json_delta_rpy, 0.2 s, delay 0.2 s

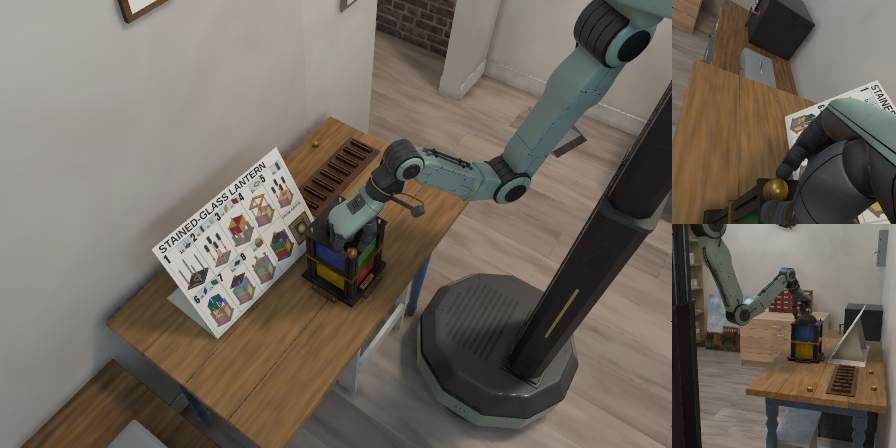R 374 473 222, 0 0 -100, 52 86 0, 15, tips 20 32 148, 21 78 151, 8 54 84, -13 50 75. Base. Camera -16 1113 1285, 34 -51 -79, -82 -57 1

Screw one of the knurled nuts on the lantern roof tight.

{"arm": {"grip": 0.01, "thumb": {"thumb_x": -1.5, "thumb_y": 5.5, "thumb_z": 0.0}, "index": {"index_x": 2.1, "index_y": -4.6, "index_z": -0.5}}}
